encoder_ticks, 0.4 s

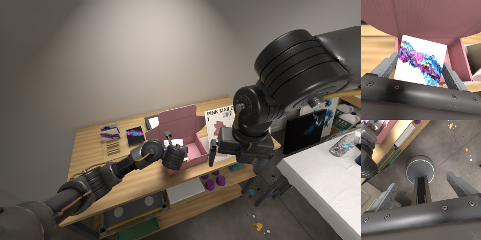R joints 118 16 -96 130 -73 22 -153, 374 -97 382, 0 0 -100, 0 -100 0, 110. L joints 36 16 -52 102 -51 -92 -64, 575 115 139, 69 15 -71, 25 -97 3, 95. Torso joints 892. Base. Camera 133 13 754, 73 11 -68, 16 -99 0
3395,2227,961,3531,1212,2300,302,110,2461,2228,1454,3205,1472,999,1319,95,892,0,0,2048

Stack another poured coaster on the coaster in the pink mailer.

3396,2224,962,3531,1212,2302,305,110,2521,2155,1399,3076,1432,992,1252,85,892,0,0,2048
